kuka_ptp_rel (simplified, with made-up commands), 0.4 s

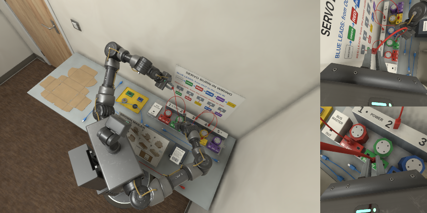R joints 85 6 -105 82 -39 -2 88, 566 96 100, 14 55 -82, 97 -24 0, 14. L joints 128 51 -97 123 -70 3 96, 542 252 430, 58 -27 -77, -79 -40 -46, 14. Torso joints 758. Base. Camera 96 -287 1404, 27 39 -88, 88 -47 6

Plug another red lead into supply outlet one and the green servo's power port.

R: PTP_REL {A1 -1.15, A2 -1.00, A3 -0.61, A4 -2.12, A5 0.72, A6 0.53, A7 -1.11}
R: GRIP(0.0)
L: PTP_REL {A1 -9.73, A2 7.68, A3 -4.21, A4 3.01, A5 1.59, A6 -10.52, A7 26.31}
L: GRIP(0.0)
